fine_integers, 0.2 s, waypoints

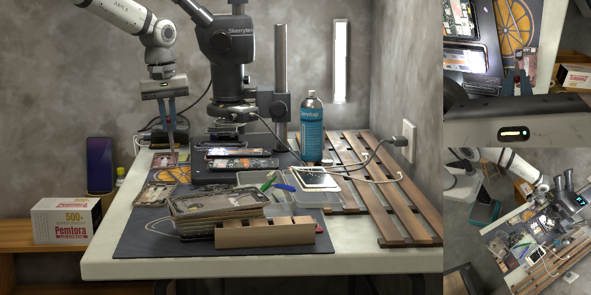R 67 728 99, 4 5 -100, -64 -76 -7, 10. Camera 1230 -196 450, -70 66 -27, 69 72 -4
6667,72845,9936,-28948,10546,-381,971

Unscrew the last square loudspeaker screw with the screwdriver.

6592,72736,9713,-30738,3089,-580,59
